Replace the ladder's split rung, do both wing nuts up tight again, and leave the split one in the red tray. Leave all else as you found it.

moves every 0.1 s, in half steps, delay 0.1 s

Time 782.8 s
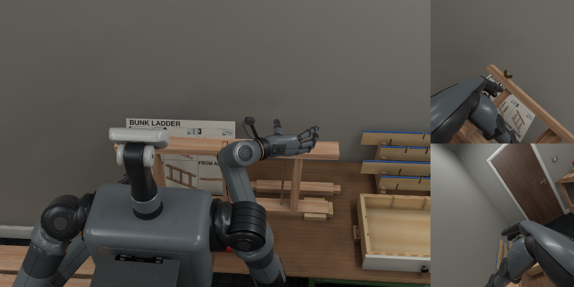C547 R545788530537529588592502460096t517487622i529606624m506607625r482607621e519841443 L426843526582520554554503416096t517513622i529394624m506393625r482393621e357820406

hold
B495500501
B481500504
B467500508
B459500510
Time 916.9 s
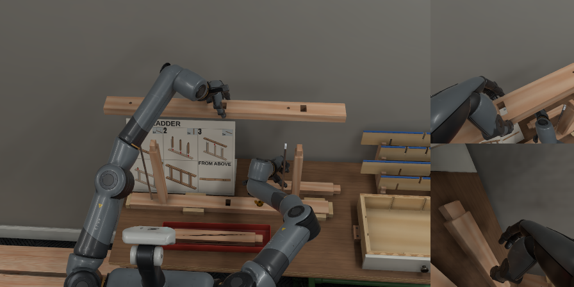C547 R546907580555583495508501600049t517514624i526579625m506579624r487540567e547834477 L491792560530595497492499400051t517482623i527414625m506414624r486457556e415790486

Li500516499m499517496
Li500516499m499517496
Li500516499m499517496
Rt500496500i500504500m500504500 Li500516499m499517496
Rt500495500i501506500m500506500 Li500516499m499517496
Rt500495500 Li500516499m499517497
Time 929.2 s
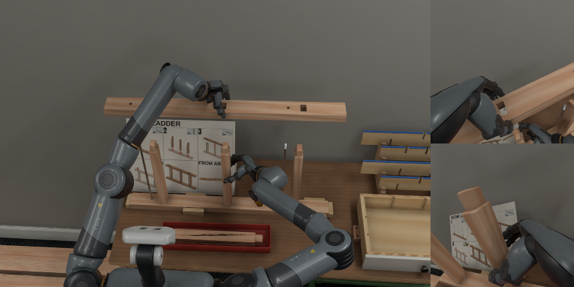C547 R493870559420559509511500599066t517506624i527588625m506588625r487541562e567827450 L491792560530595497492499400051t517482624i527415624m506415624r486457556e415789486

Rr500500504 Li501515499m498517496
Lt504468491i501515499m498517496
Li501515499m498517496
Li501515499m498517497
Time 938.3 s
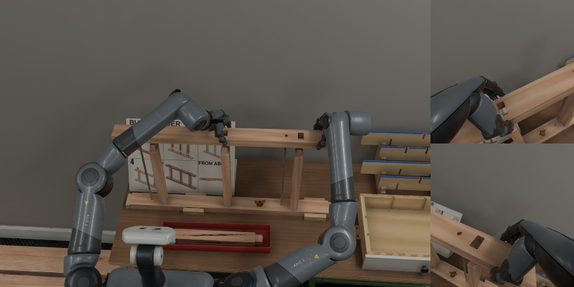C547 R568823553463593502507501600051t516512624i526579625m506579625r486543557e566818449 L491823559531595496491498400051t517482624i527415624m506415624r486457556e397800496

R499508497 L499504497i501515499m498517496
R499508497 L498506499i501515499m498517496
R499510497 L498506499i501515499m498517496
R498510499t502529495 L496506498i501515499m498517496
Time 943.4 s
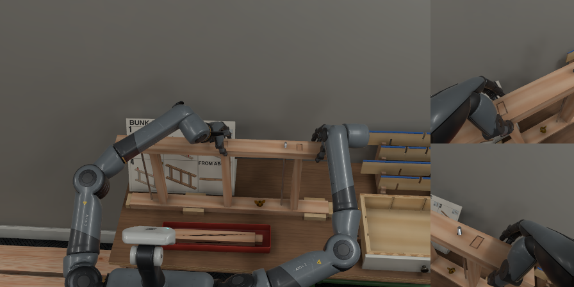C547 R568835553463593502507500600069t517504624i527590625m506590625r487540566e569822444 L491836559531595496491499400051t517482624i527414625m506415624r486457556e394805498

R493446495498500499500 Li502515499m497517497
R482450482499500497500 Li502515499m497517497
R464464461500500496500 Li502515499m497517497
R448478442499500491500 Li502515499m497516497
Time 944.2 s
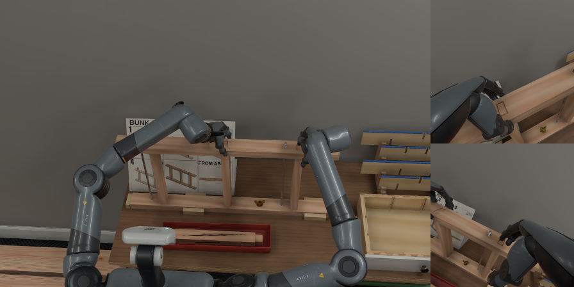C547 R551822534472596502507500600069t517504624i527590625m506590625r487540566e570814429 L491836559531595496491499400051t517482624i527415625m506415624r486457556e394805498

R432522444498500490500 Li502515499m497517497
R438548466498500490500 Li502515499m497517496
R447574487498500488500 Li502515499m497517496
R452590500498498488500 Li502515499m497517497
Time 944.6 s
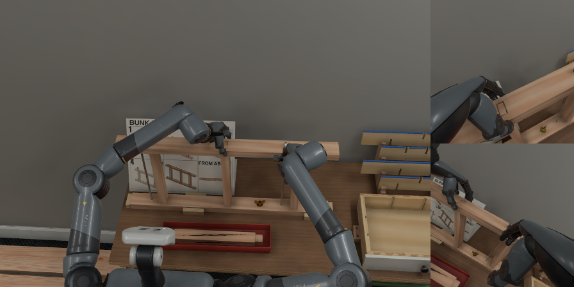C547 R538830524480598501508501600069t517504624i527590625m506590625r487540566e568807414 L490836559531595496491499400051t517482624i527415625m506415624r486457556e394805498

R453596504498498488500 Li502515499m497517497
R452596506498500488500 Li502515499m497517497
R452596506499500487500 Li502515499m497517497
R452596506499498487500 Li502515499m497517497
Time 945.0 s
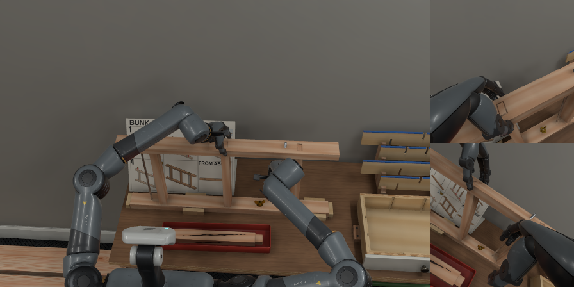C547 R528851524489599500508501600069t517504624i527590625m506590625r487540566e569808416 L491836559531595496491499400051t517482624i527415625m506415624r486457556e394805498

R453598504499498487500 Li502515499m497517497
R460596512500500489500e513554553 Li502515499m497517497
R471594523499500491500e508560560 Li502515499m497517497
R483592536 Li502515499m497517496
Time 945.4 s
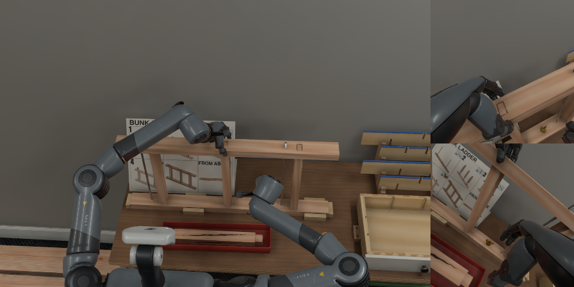C547 R519872527498600499508501600069t517504624i527590625m506590625r487540566e572819427 L491836559531595496491499400051t517482624i527415625m506415624r486457556e394805498

R495592548501500498500 Li502515499m497517496
R504588554 Li502515499m497517497
R507580557 Li502515499m497517497
R507564557 Li502515499m497517497
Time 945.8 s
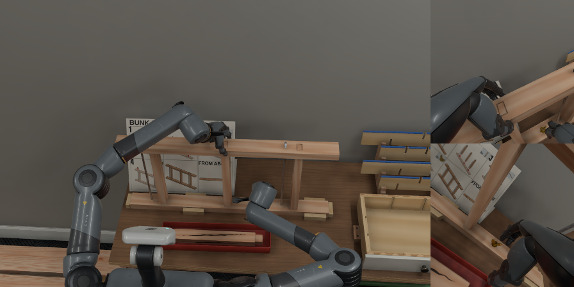C547 R518891537500600498508502600069t517504624i527590625m506590625r487540566e572834439 L491836559531595496491499400051t517482624i527415625m506415624r486457556e394805498

R507544557 Li502515499m497517497
R507530557 Li502515499m497517497
R507522557 Li502515499m497517497
R507518546501500498500 Li502515499m497517497
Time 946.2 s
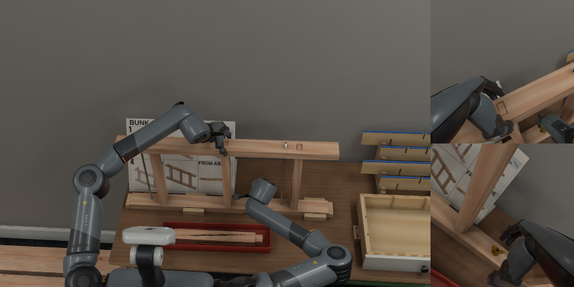C547 R519901550500600498508502600069t517504624i527590625m506590625r487540566e568844448 L491836559531595496491499400051t517482624i527415625m506415624r486457556e394805498

R504510532 Li502515499m497517497
R502504516 Li502515499m497517497
R502502505 Li502515499m497517497
Li502515499m497517497
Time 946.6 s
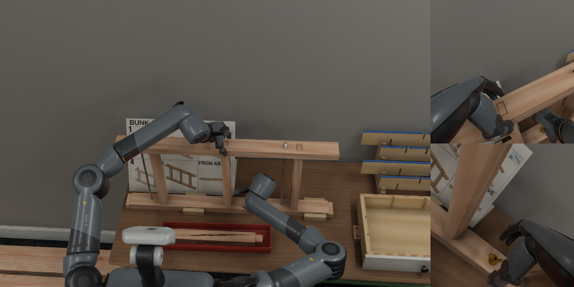C547 R520903556500600499508501600069t517504624i527590625m506590625r487540566e565848454 L490836559531595496491499400051t517482624i527415625m506415624r486457556e394805498

Li502515499m497517497
Li502515499m497517497
R500500500500498500500t500506500i499494500m500494500 Li502515499m497517497
R502504501500496500500t500511500i499488500m500488500 Li502515499m497517497
R504510502500492500500t500511500i499488500m500488500 Li502515499m497517497
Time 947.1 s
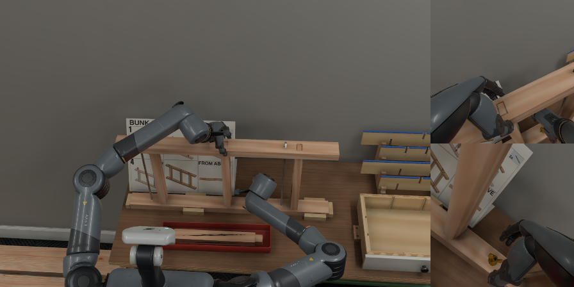C547 R520903556500600499507501600063t517507624i527586625m506586625r487540566e565848454 L490836559531595496491499400051t517482624i527415625m506415624r486457556e394805498

R504516502502488501500t500511500i499488500m500488500 Li502515499m497517497
R505520504502488501500t500509500i500495500m500494500 Li502515499m497517497
R506522502500490500500t500502500i500495500m500495500e500498500 Li502515499m497517497
R502522501500492500500t500502500 Li502515499m497517497
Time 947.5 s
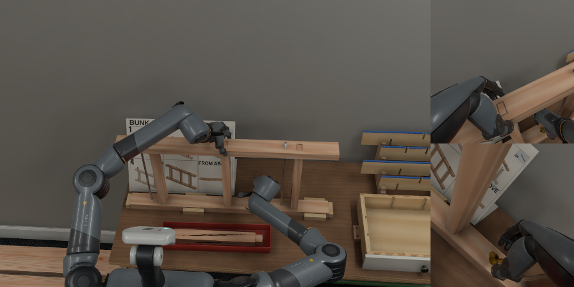C547 R521907557500600499499501600038t517520624i526574625m506573625r487540566e565848453 L491836559531595496491499400051t517482624i527415625m506415624r486457556e394805498

R500520500t500502499m500497499 Li502515499m497517497
R498518499t501511498i500494499m500494498r500500498 Li502515499m497517497
R500512500t500502500i500499500m500499500r500500501 Li502515499m497517497
R500506500i500501500m500502500r500500501 Li502515499m497517497
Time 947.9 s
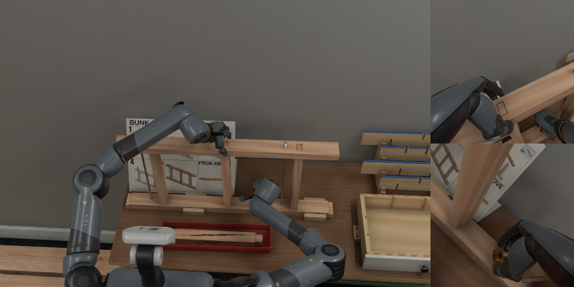C547 R521911557500600499496501600027t517525623i526569624m506568624r487540565e565849453 L491836559531595496491499400051t517482624i527415625m506415624r486457556e394804498

Li502515499m497517497
Rm500502500 Li502515499m497517497
Li502515499m497517497
Li502515499m497517497
Li502515499m497517497
Li502515499m497517497
R501500498 Li502515499m497517497
Li502515499m497517497
R500500500 Li502515499m497517497
Li502515499m497517497
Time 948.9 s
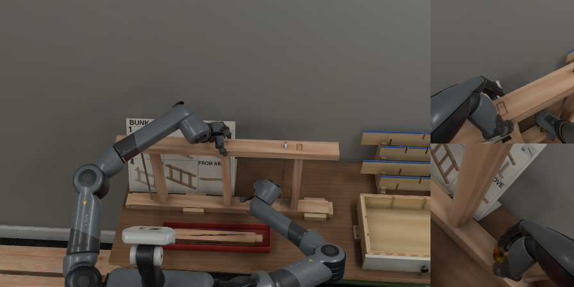C547 R521912557500600499496501600032t517522624i526571625m506571624r487540567e565850453 L491836559531595496491499400051t517482624i527415625m506415624r486457556e394804498

Li502515499m497517497
R500500500 Li502515499m497517497
R500502500 Li502515499m497517497
R500506500 Li502515499m497517497
R500508500 Li502515499m497517497
R500500500 L498496499i502515499m497517497
Li502515499m497517496
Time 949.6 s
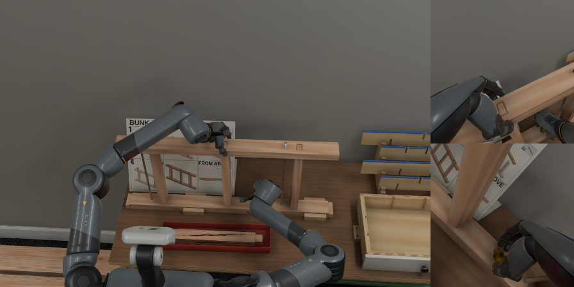C547 R521913557500600500496500600033t517522624i526571624m506571624r487540567e564850453 L490836559531595496491499400051t517482624i527415625m506415624r486457556e394804498

Li502515499m497517496
Ri500501500 Li502515499m497517497
Li502515499m497517497
Li502515499m497517497
Rt500502500i500499500m500499500 Li502515499m497517496
R499498497t500505500i500496500m500496500 Li502515499m497517496
R498498499 Li502515499m497517497
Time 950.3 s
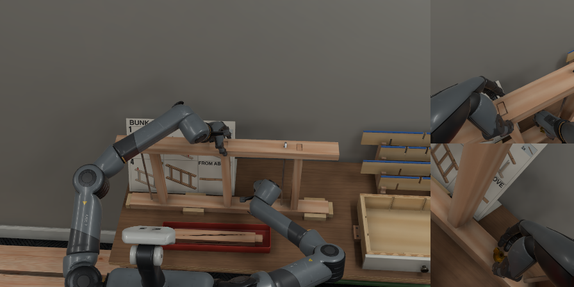C547 R521913557500600499496501600032t517523624i526571624m506571624r487540567e564850453 L490836559531595496491499400051t517482624i527415625m506415624r486457556e394804498

Rt500505500i500496500m500495500 Li502515499m497517497
R497496501t500504500i500496500m500495500 Li502515499m497517497
Rt500504500i500496500m500495500 Li502515499m497517496
Rt500504500i500496500m500495500 Li502515499m497517496
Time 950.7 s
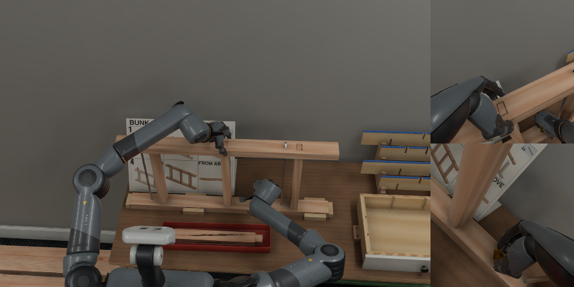C547 R521912557500600499496501600020t517529624i525565624m506565624r487540567e564850453 L490836559531595496491499400051t517482624i527415625m506415624r486457556e394804498

Rt500504500i500496500m500495500 Li502515499m497517497
Rt500504500i500496500m500495500 Li502515499m497517497
Rt500505500i500496500m500495500 Li502515499m497517497
Rt500500499i500495500m500499500 Li502515499m497517496
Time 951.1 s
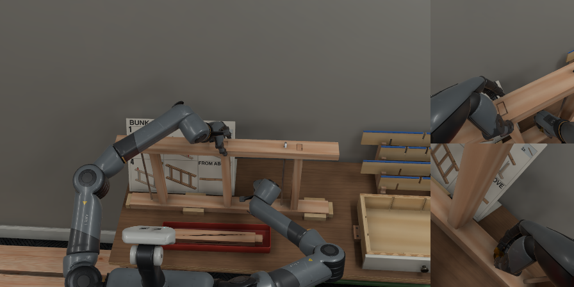C547 R521912557500600499496501600011t517533624i525561625m506559625r487540567e564850453 L490836559531595496491499400051t517482624i527415625m506415625r486457556e394804498

Ri500495500m500501500 Li502515499m497517496
Rt500504499i500499500m500498499 Li502515499m497517497
Rt501509498i500500499m500496498r500500498 Li502515499m497517497
Rt501507499m500497499r500500497 Li502515499m497517497
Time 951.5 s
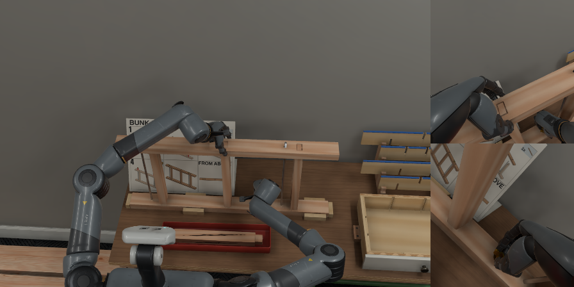C547 R521912557500600499496501600009t517532623i524558625m506559625r487540567e564850453 L490836559531595496491499400051t517482624i527415625m506415624r486457556e394804498

Rm500497499 Li502515499m497517496
R500494500i500498499r500500497 Li502515499m497517496
R500488500t500505499r500500497 L500498500i502515499m497517497
R499476497501502498500m500496499 Li502515499m497517497
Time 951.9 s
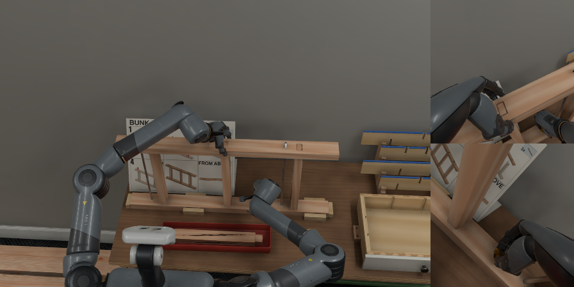C547 R521912557500600499496501600008t517534623i525559624m506559625r487540563e564850453 L490836559531595496491499400051t517482624i527415625m506415624r486457556e394804498

R500466496r500501498 L499500497i502515499m497516497
R496460488500504500500t500506499 Li502515499m497516497
R494458474500508500500m500496498r500501499 L498500499i502515499m497517497
R493454458500512500500 Li502515499m497517497
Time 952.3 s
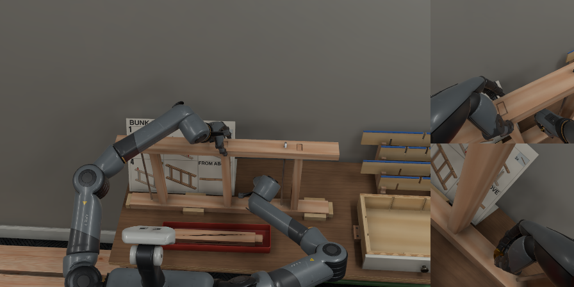C547 R521904555500600500499500600008t517534624i525559624m506559625r487541561e565847452 L490836559531595496491499400051t517482624i527415625m506415624r486457556e394804498

R493450445499514502500r500500499 Li502515499m497517497
R491442442499510502500t501507498i500498500m500495498 Li502515499m497517497
R493436443498506499500r500501498 Li502515499m497517496
R494430446 Li502515499m497517496
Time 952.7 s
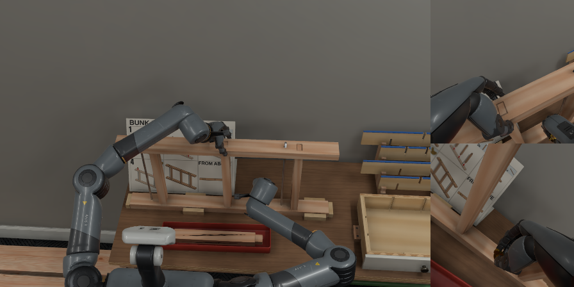C547 R519893543500600500507500600008t517534624i525559624m506559625r487541560e570840445 L490836559531595496491499400051t517482624i527415625m506415624r486457556e394804498

R495426448i500497499 Li502515499m497517497
R501422457499500502500t500506498 Li502515499m497516497
R506416470 Li502515499m497516497
R511412483 Li502515499m497517497
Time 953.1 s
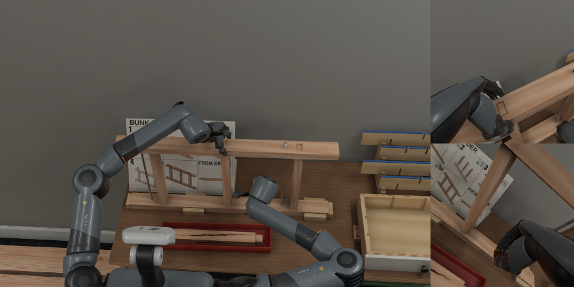C547 R519877533500600500508500600008t517534624i525558624m506559625r487542558e572829436 L490836559531595496491499400051t517482624i527415625m506415624r486457556e394804498

R516408494e496456483 Li502515499m497517497
R519408497e494462489 Li502515499m497517497
R518408499 Li502515499m497517497
R518408499 Li502515499m497517497
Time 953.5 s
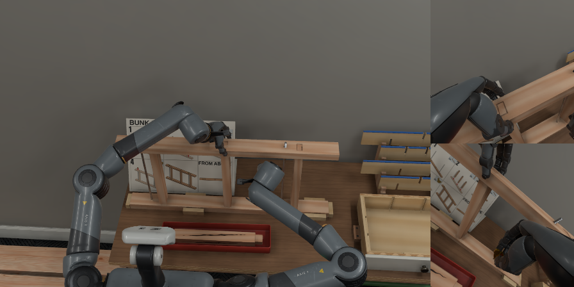C547 R523857531500600500508500600008t517534624i525558624m506558625r487542558e572820432 L490836559531595496491499400051t517482624i527415625m506415624r486457556e394804498

R520408500 Li502515499m497517496
R520408500 Li502515499m497517496
R518408499 Li502515499m497517497
R518410499 Li502515499m497516497
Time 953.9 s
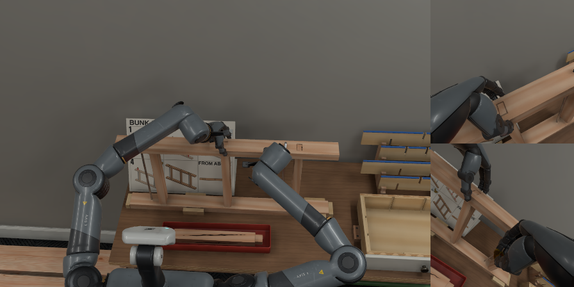C547 R527837531500600500508500600008t517534624i525558624m506558625r487542558e571816432 L490836559531595496491499400051t517482624i527415625m506415624r486457556e394805498

R520410500 Li502515499m497516497
R520420508 Li502515499m497517497
R519436521 Li502515499m497517497
R523460540 Li502515499m497517497
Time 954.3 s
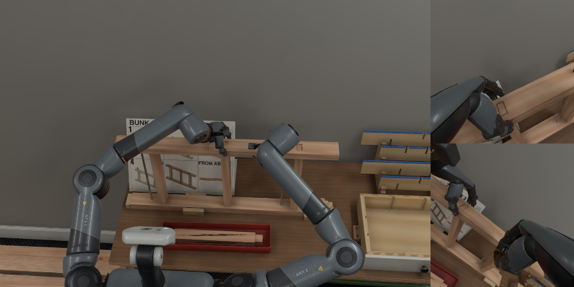C547 R531819532500600499507501600008t517534624i525558624m506558625r487542558e569815438 L490836559531595496491499400051t517482624i527415625m506415624r486457556e394805498

R526482556e484504554 Li502515499m497517497
R528496568501502498500e481500551 Li502515499m497517496
R527500570501502498500e478504554 Li502515499m497517496
R524504562 Li502515499m497517497
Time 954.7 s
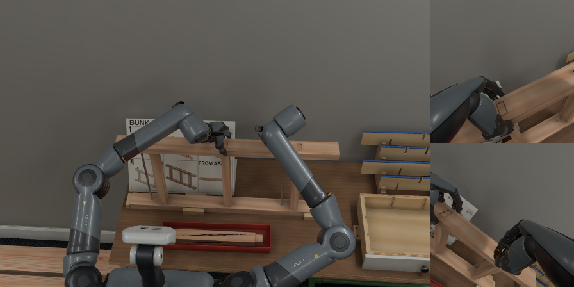C547 R537815545500600499508501600008t517534624i525558624m506558625r487542558e565815449 L490836559531595496491499400051t517482624i527415625m506415624r486457556e394804498

R520508552 Li502515499m497517497
R512510533 Li502515499m497516497
R505508515 Li503515499m497516497
R501504503 Li503515499m497517497
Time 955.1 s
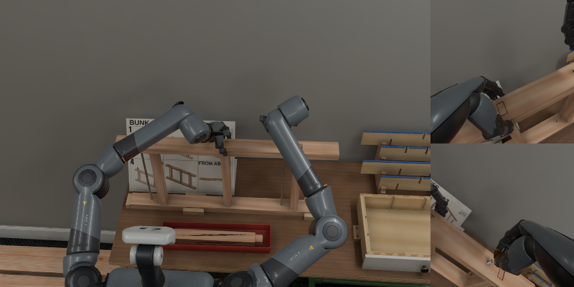C547 R540817555500600499508501600008t517534624i525558624m506558625r487542558e561817458 L490836559531595496491499400051t517482624i527415625m506415624r486457556e394804498

R500502500 Li503515499m497517497
Li503515499m497517497
Li503515499m497517497
Li503515499m497517497
R500500500 Li503515499m497517497
R501504498 Li503515499m497517497
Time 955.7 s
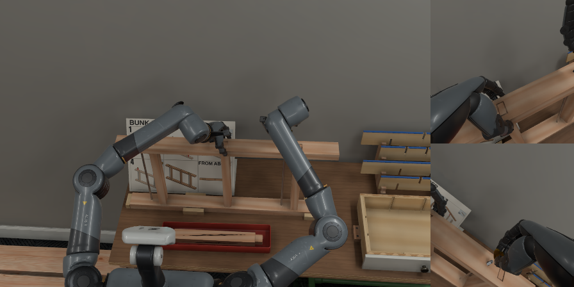C547 R541817555500600499508501600008t517534624i525558624m506558625r487542558e562817458 L490836559531595496491499400051t517482624i527415625m506415624r486457556e394804498

R501508498 Li503515499m497517497
R500510500 Li503515499m497517497
R500510500 Li503515499m497517496
R501510498 Li503515499m497517496
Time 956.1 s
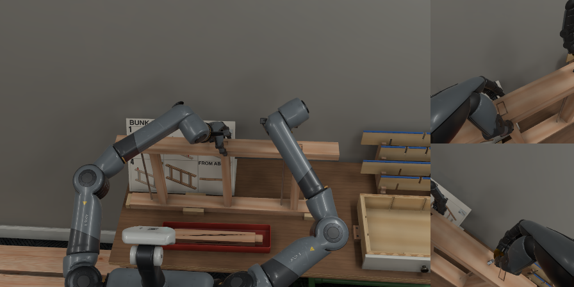C547 R541819555500600499508501600008t517534624i525558624m506558625r487542558e562818457 L490836559531595496491499400051t517482624i527415625m506415624r486457556e394804498

R501510498 Lt503468491i503515499m497517497
R500510500 Li503515499m497516497
R500510500 Li503515499m497517497
R500510500 Li503515499m497517497
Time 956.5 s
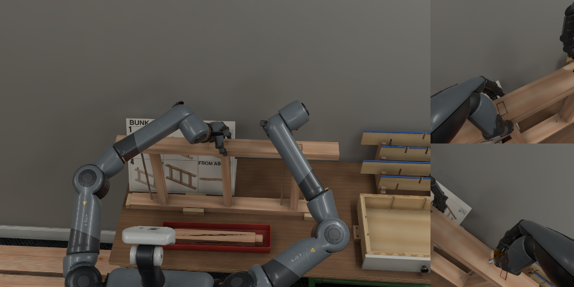C547 R541821555500600499508501600008t517534624i525558624m506558625r487542558e563819456 L490836559531595496491499400051t517482624i527415625m506415624r486457556e394804498

R501510498 Li503515499m497517497
R501510498 Li503515499m497517497
R500510500i500499499m500494497 Li503515499m497517497
R500510500 Li503515499m497517497
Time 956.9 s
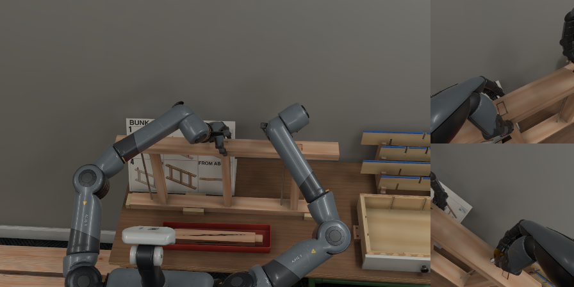C547 R541824555500600499508501600008t517534624i525558624m506558625r487542558e563820455 L490836559531595496491499400051t517482624i527415625m506415624r486457556e394804498

R498510499 Li503515499m497517496
R498510499 Li503515499m497517497
R500510500t500505499i500499500m500496498 Li503515499m497517497
R500510500t500504499 Li503515499m497517497
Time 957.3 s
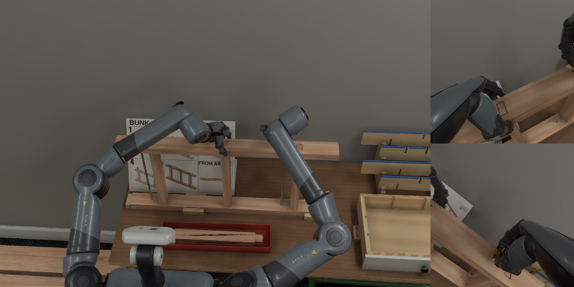C547 R541826555500600499508501600008t517534624i525559624m506558624r487542558e564820455 L490836559531595496491499400051t517482624i527415625m506415624r486457556e394804498

R500510500r500499501 Li503515499m497517497
R501510498t500505499 Li503515499m497517497
R501510498r500499502 Li503515499m497517497
R500510500 Li503515499m497517496
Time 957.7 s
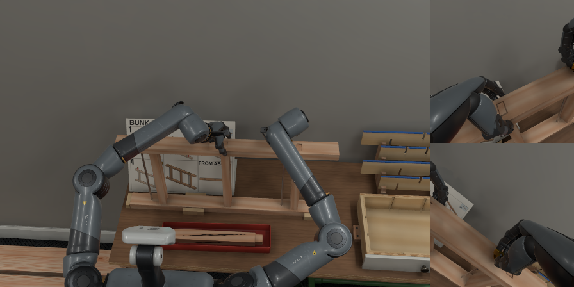C547 R541828555500600499508501600008t517534624i525559624m506558624r487542559e565821454 L490836559531595496491499400051t517482624i527415625m506415624r486457556e394804498

Li503515499m497517496
R500502500t500506498 Li503515499m497517497
Rt500507498r500500499 Li503515499m497517497
Ri500498500 Li503515499m497517497
Rr500501499 Li503515499m497517497
R500502500t500503500i500499500m500498500 Li503515499m497517497
Rt500499500i500501500m500501500r500500501 Li503515499m497517496
Rt500499500 Li503515499m497517496
Rt500498500i500502500m500502500 Lt504468491i503515499m497517497
Rt500498500i500503500m500503500 Li503515499m497517497
